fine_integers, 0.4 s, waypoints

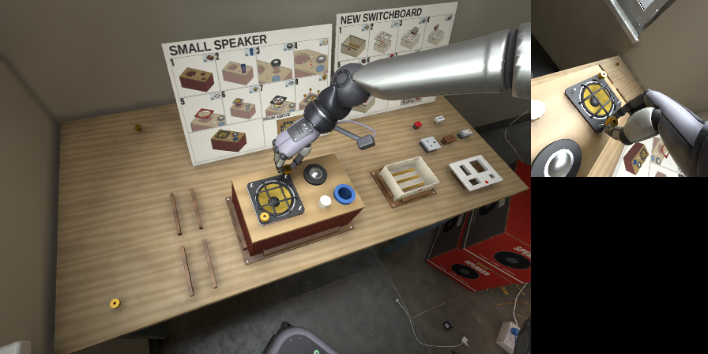R 450 -312 164, 0 0 -100, 49 87 0, 6, tips 13 26 104, 13 51 105, 6 38 53, -8 35 47. Base. Camera 346 -8 630, 23 -47 -85, -82 -57 9
45001,-31176,16437,-8018,-30344,-51,592,1282,2577,10398,1308,5064,10494,586,3793,5312,-829,3537,4714,0,0,0

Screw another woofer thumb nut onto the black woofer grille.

44939,-31210,15440,-8020,-30339,-49,0,1362,3822,10029,1502,3847,10076,581,3747,5336,-827,3541,4706,-6,-3,-3
